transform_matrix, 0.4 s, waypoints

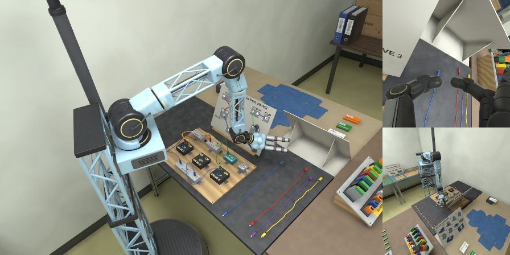R 809 50 146, 76 -9 -64, 41 -70 59, 18, tips 0 -22 158, 30 125 157, 0 19 160, -30 124 158. Camera 99 -960 1393, 17 74 -66, 94 -32 -11
matrix: 0.499 0.409 0.764 0.809 0.709 -0.700 -0.088 0.050 0.499 0.585 -0.639 0.146; gripper: 0.018; thumb: 0.000 -0.022 0.158; index: 0.030 0.125 0.157; middle: 0.000 0.019 0.160; ring: -0.030 0.124 0.158

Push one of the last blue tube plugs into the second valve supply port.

matrix: 0.543 0.380 0.749 0.840 0.426 -0.893 0.145 0.017 0.724 0.240 -0.647 0.059; thumb: 0.000 -0.022 0.157; ring: -0.030 0.125 0.156
